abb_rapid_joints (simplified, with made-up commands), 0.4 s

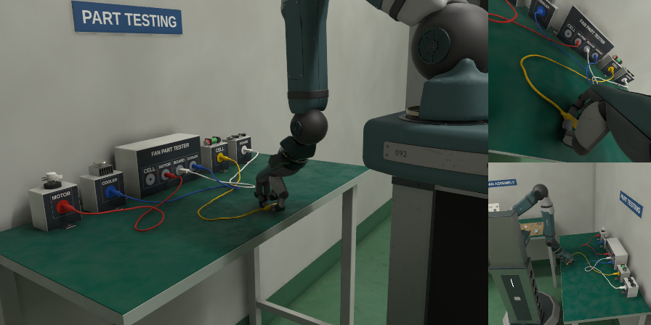R joints 99 46 137 -38 3, 15 -396 795, 4 3 -100, -20 -98 -3, 2, tips 18 34 106, 19 58 107, 6 43 68. Torso joints 671. Base. Camera 734 239 1148, -69 -69 -24, -70 71 -3
MoveAbsJ [99.0,46.2,136.5,-37.8,3.2], v10, fine, tool0;
g_MoveTo 1.6;
Set_thumb [17.9,34.0,105.9];
Set_index [18.6,58.1,106.9];
Set_middle [6.3,43.3,68.3];
Set_torso [671.1];
Set_base [0.0,0.0,0.0];

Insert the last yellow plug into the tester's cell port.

MoveAbsJ [96.9,46.3,137.2,-41.5,-26.3], v40, fine, tool0;
g_MoveTo 0.0;
Set_thumb [17.9,37.0,104.8];
Set_index [18.7,55.6,106.7];
Set_middle [6.3,43.8,64.9];
